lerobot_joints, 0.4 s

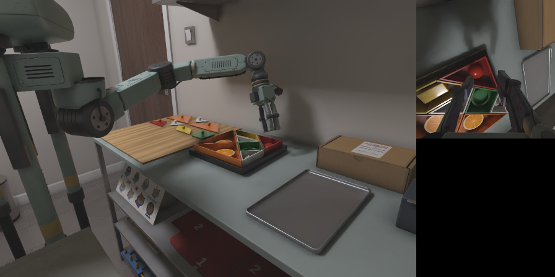R joints -49 103 89 77 59 82 -30, 823 13 101, 3 -37 -93, 4 -93 37, 48. Torso joints 619. Base. Camera 364 -746 369, 26 91 -33, 95 -30 -6
{"j1.pos": -49.1, "j2.pos": 103.0, "j3.pos": 89.3, "j4.pos": 76.6, "j5.pos": 59.1, "j6.pos": 81.9, "j7.pos": -30.0, "grip.pos": 40, "t1.pos": 619.3, "forward.pos": 0.0, "left.pos": 0.0, "turn_left.pos": 0.0}

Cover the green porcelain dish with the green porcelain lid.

{"j1.pos": -42.7, "j2.pos": 103.3, "j3.pos": 89.5, "j4.pos": 76.9, "j5.pos": 59.3, "j6.pos": 81.2, "j7.pos": -32.0, "grip.pos": 40, "t1.pos": 619.3, "forward.pos": -1.8, "left.pos": 4.0, "turn_left.pos": 4.0}
